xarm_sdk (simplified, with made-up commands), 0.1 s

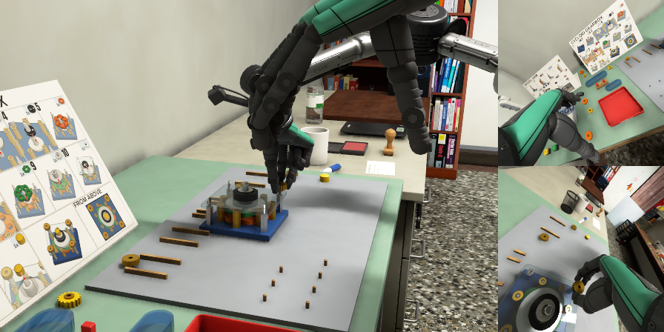R 561 -265 78, 1 0 -100, -29 -96 -1, 19, tips 15 29 124, 24 63 125, 6 63 125, -10 41 57, -22 42 51. L 423 293 307, 0 0 -100, -100 0 0, 96, tips 15 12 123, 21 -106 124, 4 -106 125, -13 -107 122, -28 -104 102. Base. Camera 401 732 408, 21 -94 -28, -98 -22 1
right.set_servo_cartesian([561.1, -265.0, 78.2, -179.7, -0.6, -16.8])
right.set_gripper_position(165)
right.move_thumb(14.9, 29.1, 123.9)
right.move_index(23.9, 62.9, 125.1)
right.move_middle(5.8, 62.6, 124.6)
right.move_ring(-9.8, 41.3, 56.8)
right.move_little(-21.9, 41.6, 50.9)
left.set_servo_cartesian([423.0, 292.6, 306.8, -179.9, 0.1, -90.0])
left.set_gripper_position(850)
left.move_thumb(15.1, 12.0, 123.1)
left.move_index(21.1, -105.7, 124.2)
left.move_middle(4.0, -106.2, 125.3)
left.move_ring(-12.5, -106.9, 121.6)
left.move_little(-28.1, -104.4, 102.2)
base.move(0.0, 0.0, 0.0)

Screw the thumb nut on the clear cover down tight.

right.set_servo_cartesian([561.2, -265.0, 77.8, -180.0, -0.2, -34.3])
right.set_gripper_position(175)
right.move_thumb(14.6, 28.5, 123.9)
right.move_index(24.2, 63.6, 125.1)
right.move_middle(5.0, 62.7, 124.8)
right.move_ring(-9.9, 40.8, 57.1)
right.move_little(-21.8, 41.5, 52.0)
left.set_servo_cartesian([423.0, 292.4, 307.0, -180.0, 0.0, -90.0])
base.move(-0.1, -0.1, 0.0)
